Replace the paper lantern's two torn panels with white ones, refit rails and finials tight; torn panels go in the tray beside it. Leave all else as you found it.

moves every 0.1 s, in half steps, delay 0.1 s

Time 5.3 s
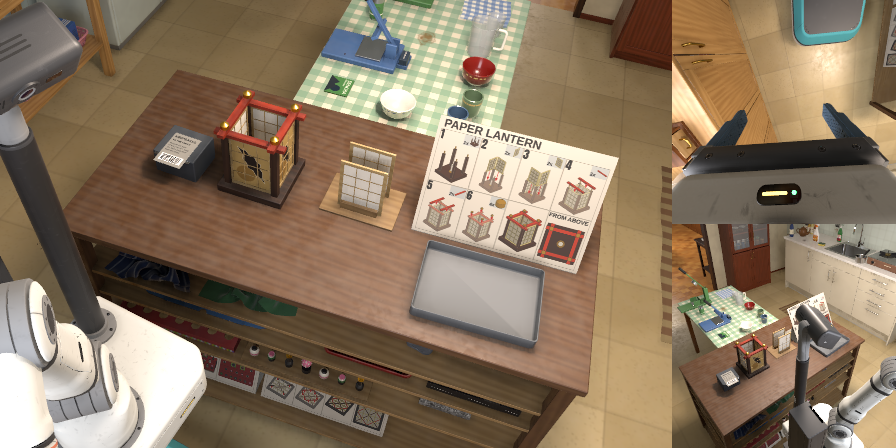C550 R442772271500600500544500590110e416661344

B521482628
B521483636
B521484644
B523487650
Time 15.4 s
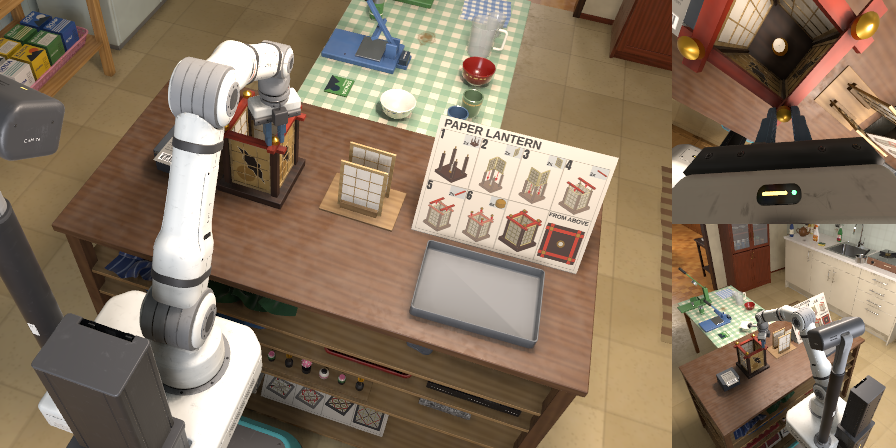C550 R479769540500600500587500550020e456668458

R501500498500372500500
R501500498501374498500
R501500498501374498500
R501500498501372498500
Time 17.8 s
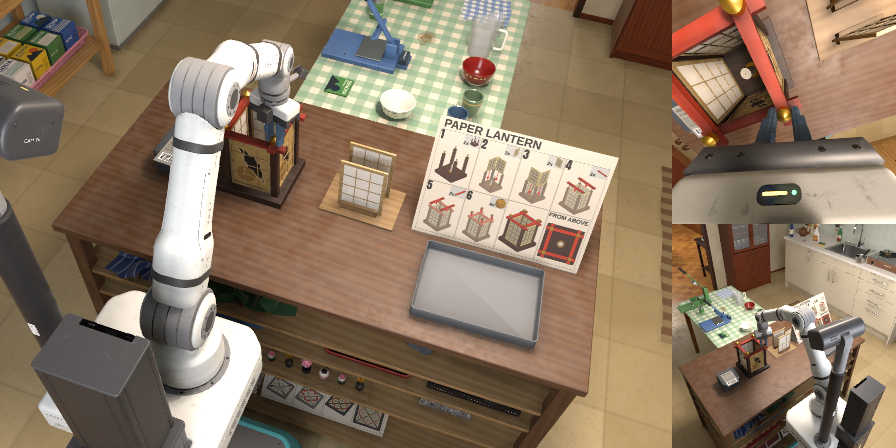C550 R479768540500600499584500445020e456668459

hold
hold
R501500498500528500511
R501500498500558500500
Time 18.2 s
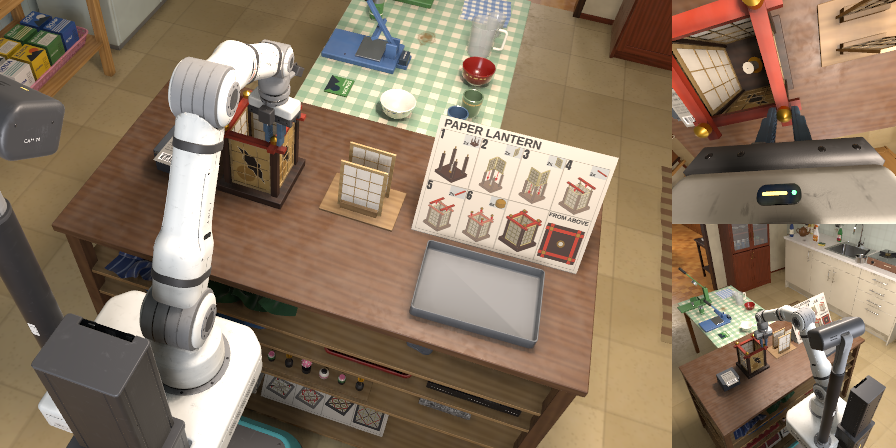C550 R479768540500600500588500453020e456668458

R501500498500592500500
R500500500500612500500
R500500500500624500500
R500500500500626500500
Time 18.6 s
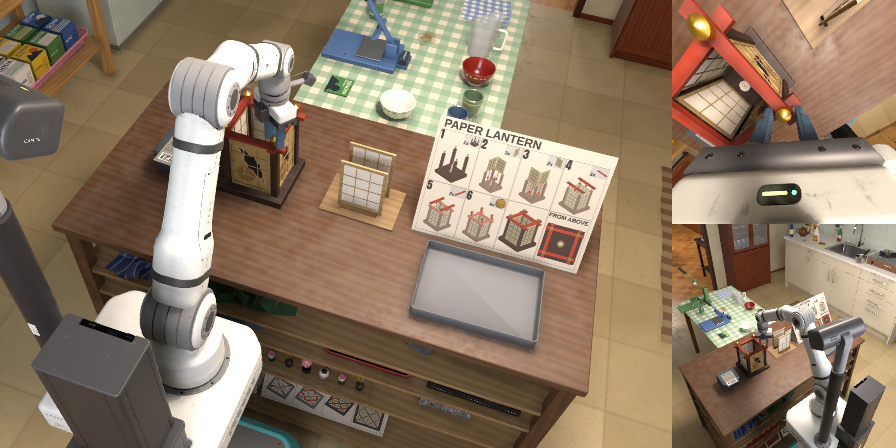C550 R480768539500600500549500413031e456668458

R500500500500626500500
R498500499500626500500
R498500499500626500500
R500498500500628500500
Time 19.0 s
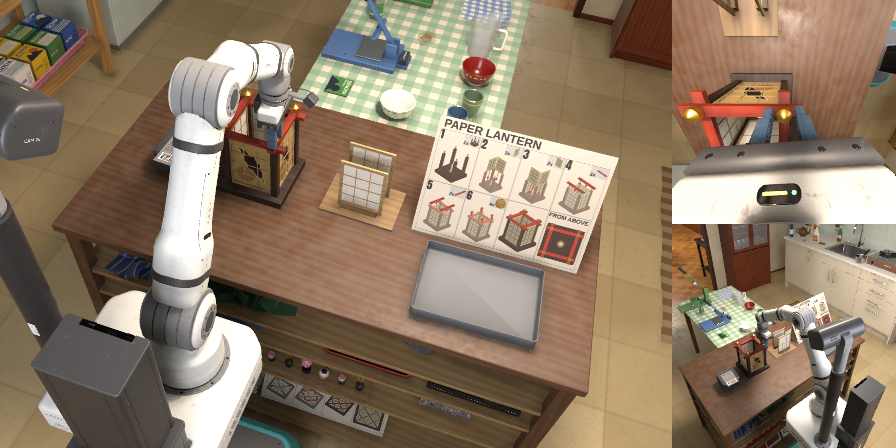C550 R479769539500600500464500407031e456668458

R500498500500628500500
R500500500500626500500
R500500500500626500500
R500500500500626500500
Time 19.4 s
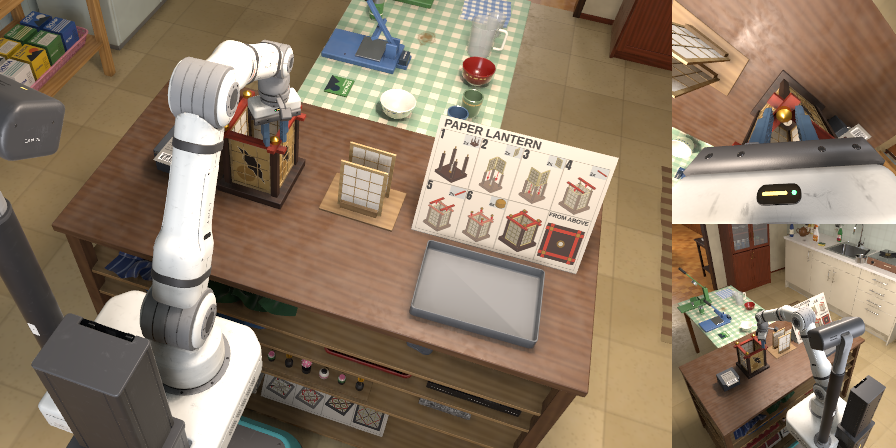C550 R479768539500600500405500470031e456668458

R500500500501626503500
R500500500502626501500
R500498500500628500500
R498498499500628500500
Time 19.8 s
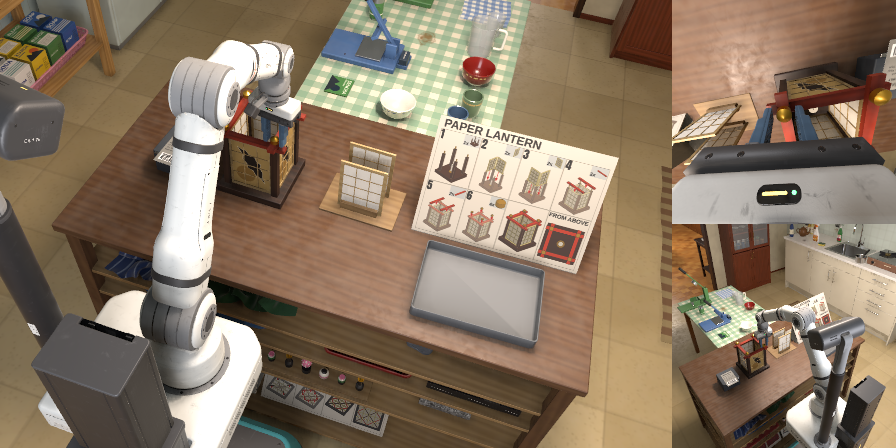C550 R479769540500600500416500554031e456668458

R500500500499626502500
R500500500500626500500
R500500500500626500500
R498500499500624500500
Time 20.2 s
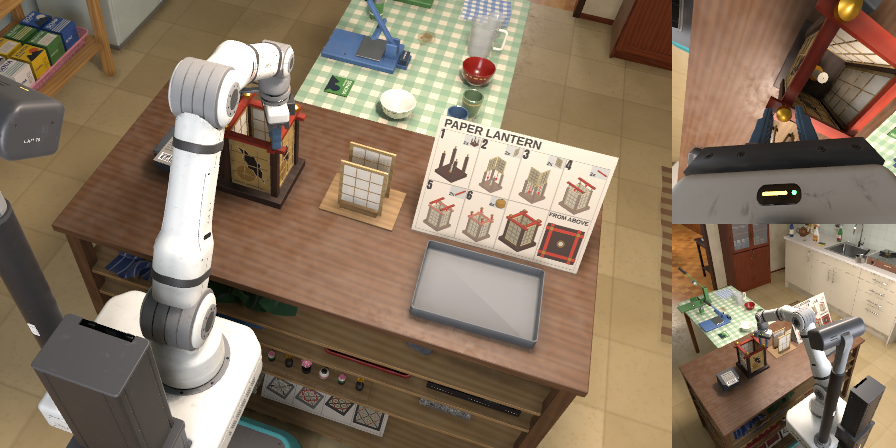C550 R479768539500600500489500599031e456668458

R501500498502606501500
R502500501500576500469
R500500500500518500500
R500500500500460500500
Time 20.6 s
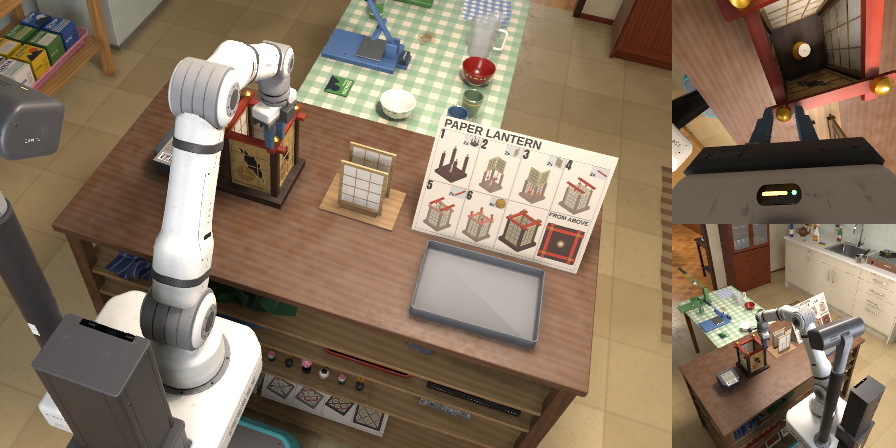C550 R480768539500600500558500581031e456668458

R500498500500414500500
R500498500500388500500
R500498500500376500500
R500498500500372500500
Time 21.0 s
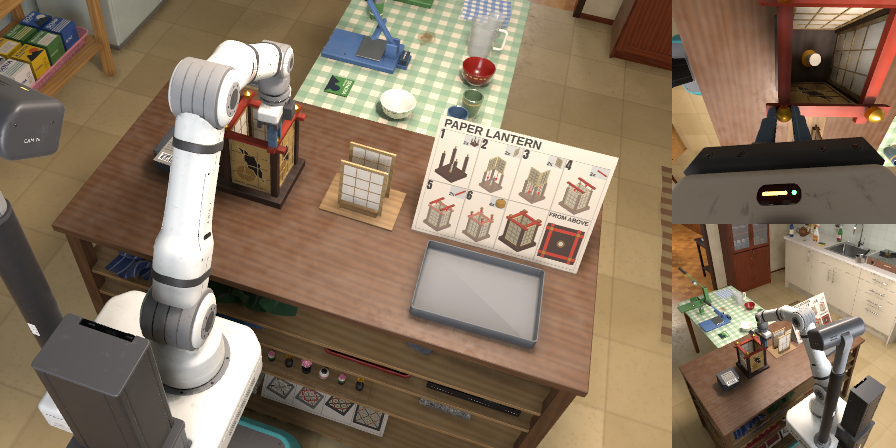C550 R479769540500600500514500599020e456668458

R500498500500372500500
R500498500500374500500
R500498500500374500500
R500498500500372500500
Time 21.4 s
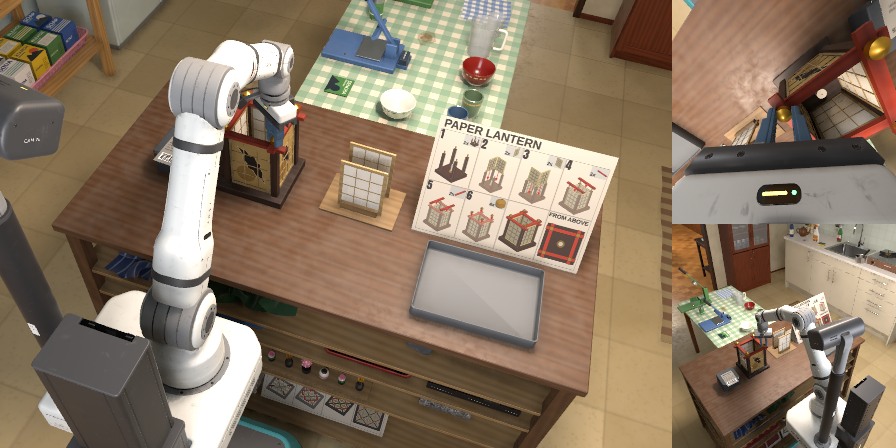C550 R479768540500600500432500574020e456668458

R500498500500372500500
R501498498500374500500
R501498498500374500500
R501498498500374500500
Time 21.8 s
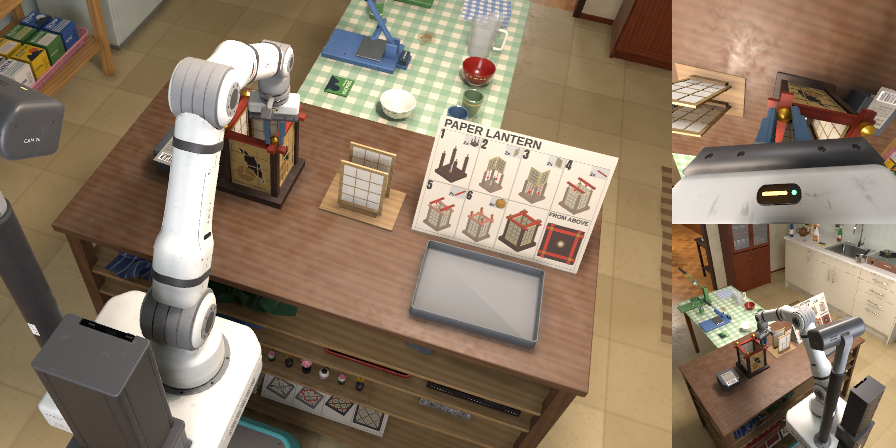C550 R479768540500600500400500494020e456668458

R501498498500374500500
R501498498500372500500
R501498498500372500500
R501498498500374500500
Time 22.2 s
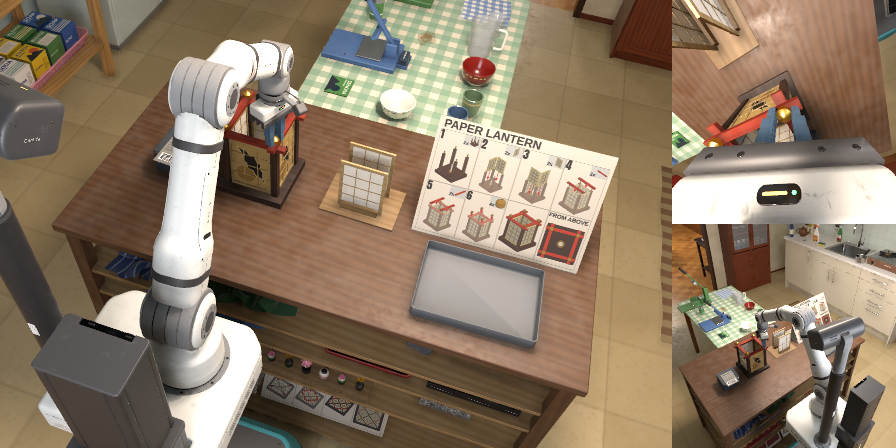C550 R479768540500600500442500419020e456668458

R501498498500374500500
R501498498500374500500
R500498500500372500500
R500498500500376500500
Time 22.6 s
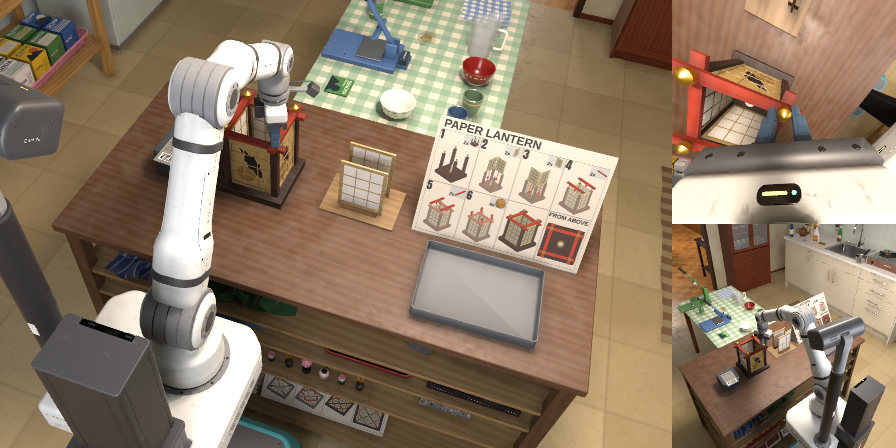C550 R479768540500600500526500403020e456668458

R500498500500396500500
R500498500500420500500
R500498500500454500500
hold
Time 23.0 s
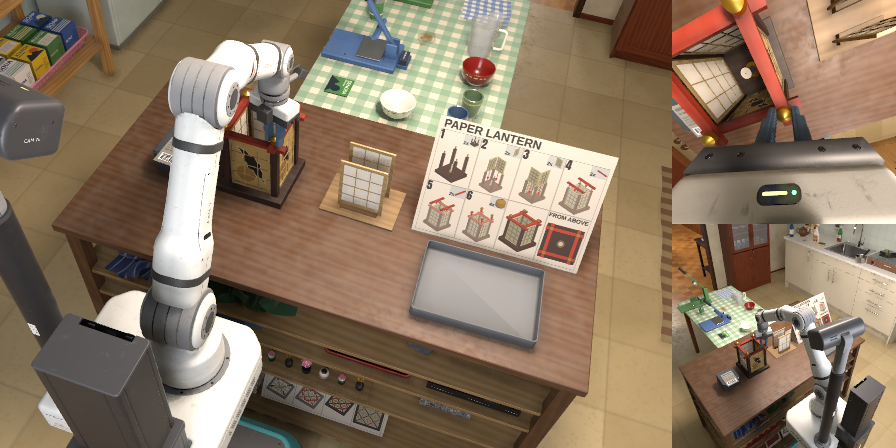C550 R479768539500600500584500446020e456668458

hold
hold
hold
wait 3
R500496500500526500510
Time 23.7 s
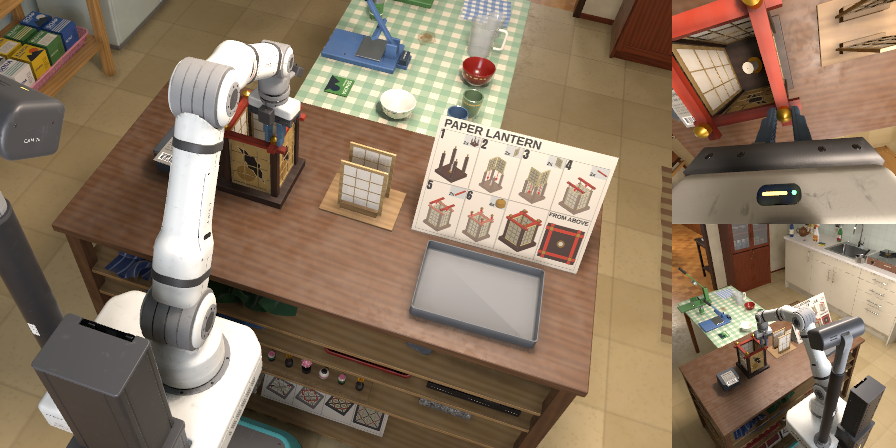C550 R479768539500600500588500452020e456668458

R500496500500558500500
R500496500500592500500
R501498498500612500500
R501502498500624500500
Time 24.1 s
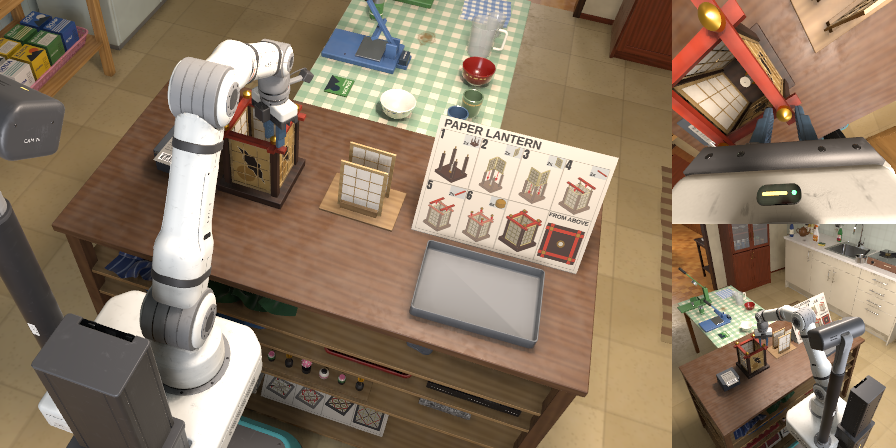C550 R479768540500600500558500418030e456668458

R500502500500626500500
R500500500500626500500
R500498500500626500500
R500498500500626500500
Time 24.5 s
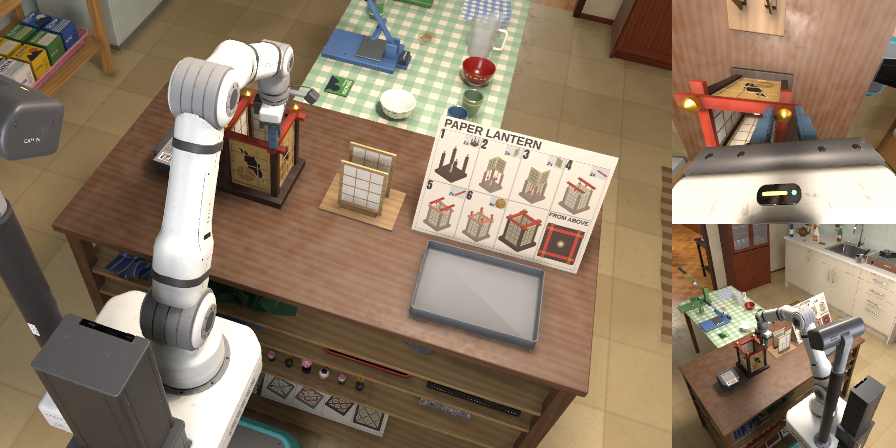C550 R479768540500600500474500403030e456668458

R500500500500628500500
R498500499499628502500
R500500500501626503500
R500500500500626500500
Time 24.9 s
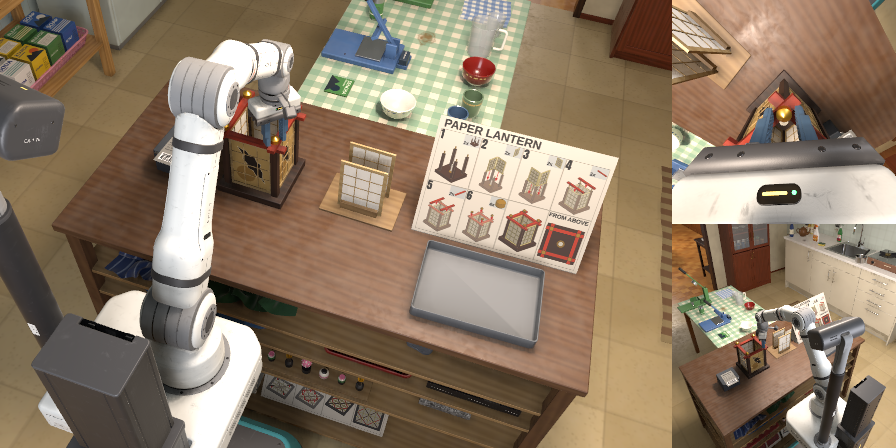C550 R479768540500600500409500459030e456668458

R501500498500626500500
R498500499500626500500
R500498500500626500500
R500498500500628500500
